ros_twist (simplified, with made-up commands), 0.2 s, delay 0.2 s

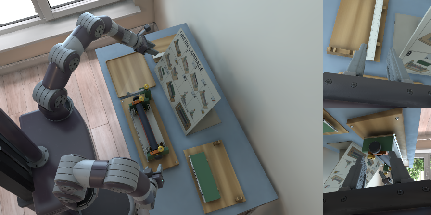R 358 -165 137, 35 63 -69, -94 24 -25, 46. L 573 454 97, 65 1 -76, 1 -100 -1, 40. Base. Camera 270 -590 1474, 14 45 -88, 94 -34 -2

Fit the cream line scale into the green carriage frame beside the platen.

right_twist: {linear: {x: -0.002, y: 0.000, z: 0.001}, angular: {x: 0.00, y: 0.00, z: 0.00}}
right_gripper: {position: 0.046}
left_twist: {linear: {x: 0.001, y: 0.000, z: -0.002}, angular: {x: -0.01, y: 0.01, z: -0.02}}
left_gripper: {position: 0.040}
cmd_vel: {linear: {x: 0.000, y: 0.000}, angular: {z: 0.00}}
